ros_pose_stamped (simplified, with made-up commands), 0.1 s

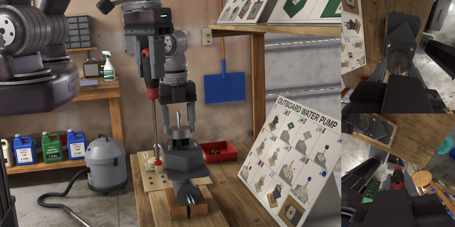R 330 -306 432, -1 0 -100, 58 -82 -1, 32. L 410 -96 249, 1 0 -100, -100 -1 -1, 56. Base. Camera 267 -1110 533, 12 97 -23, 99 -14 -7
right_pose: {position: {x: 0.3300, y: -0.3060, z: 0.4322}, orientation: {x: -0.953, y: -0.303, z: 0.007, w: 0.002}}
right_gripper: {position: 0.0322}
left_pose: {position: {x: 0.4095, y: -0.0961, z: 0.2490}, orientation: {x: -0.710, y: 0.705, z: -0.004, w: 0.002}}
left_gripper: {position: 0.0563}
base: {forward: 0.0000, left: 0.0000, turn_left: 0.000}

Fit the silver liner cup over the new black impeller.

right_pose: {position: {x: 0.3305, y: -0.3062, z: 0.4323}, orientation: {x: -0.953, y: -0.303, z: 0.007, w: 0.002}}
right_gripper: {position: 0.0227}
left_pose: {position: {x: 0.4096, y: -0.0955, z: 0.2471}, orientation: {x: -0.710, y: 0.705, z: -0.004, w: 0.002}}
left_gripper: {position: 0.0463}
base: {forward: 0.0002, left: -0.0001, turn_left: 0.000}
